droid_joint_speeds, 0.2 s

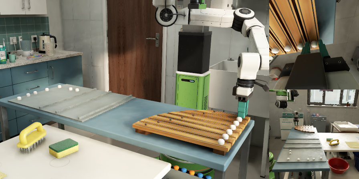R joints -117 89 118 91 -89 -62 115, 467 444 49, 0 0 -100, -100 0 0, 33. Torso joints 503. Base. Camera 1677 675 470, -81 -52 -27, -54 84 0

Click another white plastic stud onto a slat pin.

[-0.04, 0.09, -0.06, 0.12, -0.04, -0.06, -0.05, 0.65, -0.001, 0.000, 0.000, 0.00]
